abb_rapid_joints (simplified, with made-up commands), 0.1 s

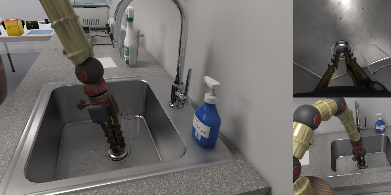R joints 31 59 32 66 2 8 -2, 619 -354 32, 22 -13 -97, 51 86 0, 18. Torso joints 400. Camera 576 -904 524, 23 85 -48, 97 -25 2
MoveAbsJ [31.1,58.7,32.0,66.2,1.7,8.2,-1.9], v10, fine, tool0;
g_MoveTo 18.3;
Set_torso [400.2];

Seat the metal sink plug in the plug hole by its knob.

MoveAbsJ [31.1,58.4,32.1,66.4,0.9,8.0,-1.0], v20, fine, tool0;
g_MoveTo 7.5;
